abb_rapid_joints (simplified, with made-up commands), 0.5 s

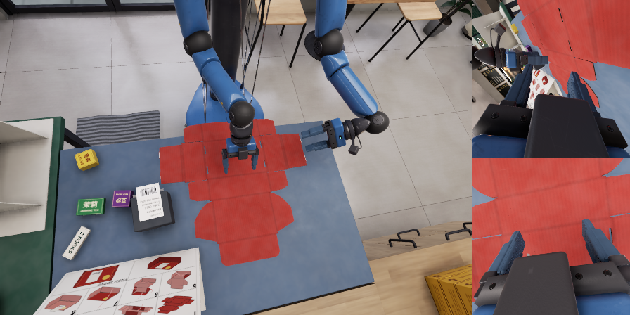R joints -16 15 87 -9 -74 19, 622 -92 74, 50 -1 -87, -3 -100 0, 94. L joints 15 29 63 59 -106 140, 582 161 137, -3 -87 -50, 56 40 -73, 57. Torso joints 732. Base. Camera 821 -233 843, -29 17 -94, 19 98 11
T_ROB_R: MoveAbsJ [-16.5,15.1,87.4,-9.3,-74.0,18.6], v10, fine, tool0;
T_ROB_R: g_MoveTo 94.0;
T_ROB_L: MoveAbsJ [15.2,28.9,62.6,59.4,-105.5,139.8], v10, fine, tool0;
T_ROB_L: g_MoveTo 57.0;
Set_torso [732.0];
Set_base [0.0,0.0,0.0];

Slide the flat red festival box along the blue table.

T_ROB_R: MoveAbsJ [-16.5,15.1,87.5,-9.3,-74.0,18.7], v10, fine, tool0;
T_ROB_L: MoveAbsJ [12.1,33.3,52.1,65.5,-106.2,158.1], v100, fine, tool0;
